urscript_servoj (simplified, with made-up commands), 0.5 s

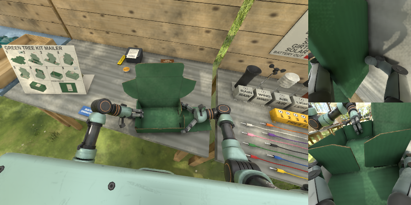R joints 15 10 64 87 -100 -5, 456 -95 33, -14 97 -19, 98 11 -13, 126, tips 0 -93 134, 12 97 132, -12 96 133. L joints -6 10 112 46 -85 -81, 439 133 22, 25 -61 -75, 5 78 -62, 21, tips 0 20 128, 12 -19 131, -12 -17 131. Torso joints 711. Base. Head 7 56. Camera 123 8 660, 55 7 -83, 12 -99 0
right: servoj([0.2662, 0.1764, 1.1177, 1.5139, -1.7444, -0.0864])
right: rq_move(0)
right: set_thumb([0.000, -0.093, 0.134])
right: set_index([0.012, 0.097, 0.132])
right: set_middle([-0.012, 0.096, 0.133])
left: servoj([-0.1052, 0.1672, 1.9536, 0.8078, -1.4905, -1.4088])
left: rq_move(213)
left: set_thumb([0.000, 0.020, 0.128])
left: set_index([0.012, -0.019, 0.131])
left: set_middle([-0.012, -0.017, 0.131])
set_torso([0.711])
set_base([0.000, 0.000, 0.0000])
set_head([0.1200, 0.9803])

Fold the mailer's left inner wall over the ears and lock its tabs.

right: servoj([0.2711, 0.1721, 1.1069, 1.5089, -1.7505, -0.0864])
right: set_thumb([0.000, -0.088, 0.137])
right: set_middle([-0.012, 0.089, 0.138])
left: servoj([-0.1023, 0.1160, 1.9887, 0.7014, -1.5388, -1.3992])
left: rq_move(245)
left: set_thumb([0.000, 0.005, 0.122])
left: set_index([0.012, -0.006, 0.124])
left: set_middle([-0.012, -0.005, 0.122])
set_base([0.000, 0.000, 0.0002])
set_head([0.1181, 0.9800])
